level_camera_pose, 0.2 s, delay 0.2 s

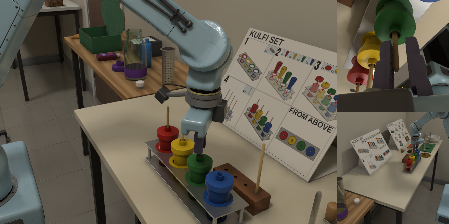R 69 358 593, 0 100 -1, -32 -1 -95, 14. Camera 496, 0 44 90, 100 -1 0
R517589398500600499468499405014

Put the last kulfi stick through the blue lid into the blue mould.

R517588398500600500468500405014
